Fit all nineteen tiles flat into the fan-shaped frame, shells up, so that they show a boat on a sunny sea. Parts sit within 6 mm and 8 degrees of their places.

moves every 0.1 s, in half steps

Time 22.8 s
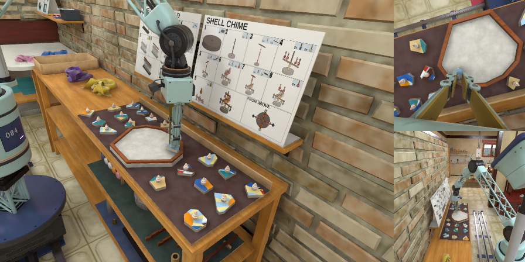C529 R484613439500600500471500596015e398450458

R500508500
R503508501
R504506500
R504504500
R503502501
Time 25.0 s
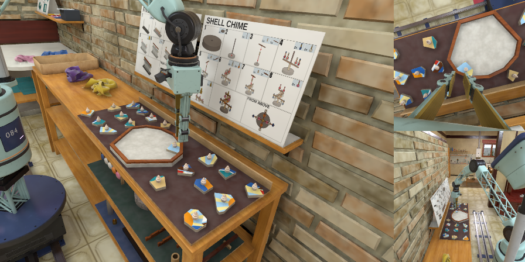C529 R492603433502600501471500596028e396449457

R589494432503496492500
R598500427504496488500
R600504422503496486500
R600504422503496486500
R599504424502496484500
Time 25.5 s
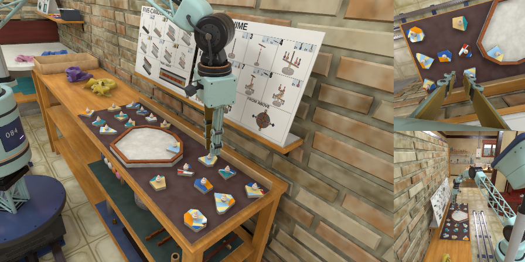C529 R518602413509599505467498594028e407467444

R601504423502496482500
R601504423503496481500
R597508425503496481500
R584518435502496484500
R565526453502498484500
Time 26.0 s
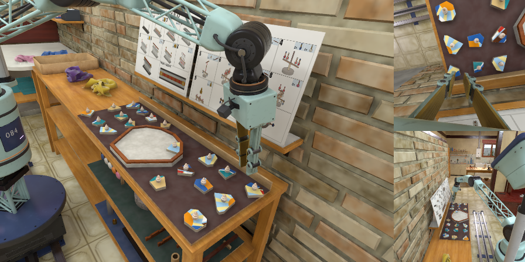C529 R542604394518598510463498593028e418495430

R540530471501498487500
R519526484500500489500
R510520494
R504510499
R502504499499500496500
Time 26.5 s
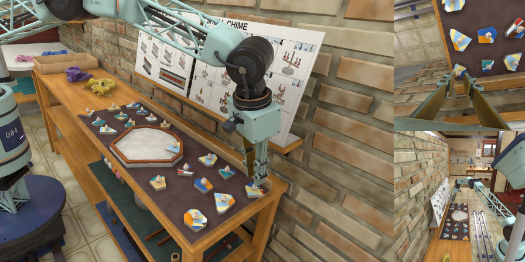C529 R546609391523597510463499593028e420503427

hold
hold
R503504501
R503508501
R503514501500498500500
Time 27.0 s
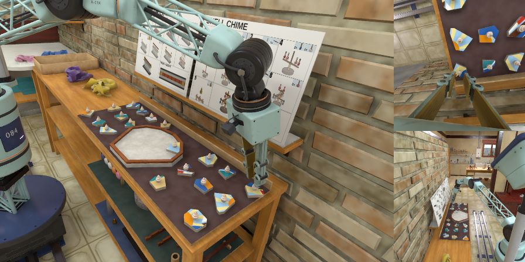C529 R547610391524597510462500593028e420502427

R503518501
R503524501
R502526499
R500524500
R500522500
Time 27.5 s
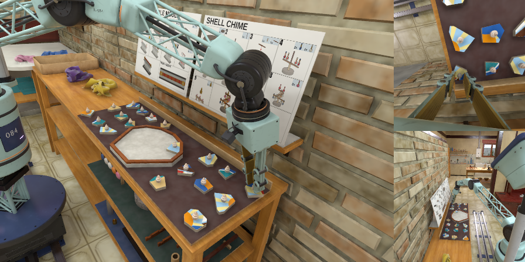C529 R547616391524597510462500592028e421506426

R500514500
R500508500
R500502500
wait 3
R500500500500500500472
hold
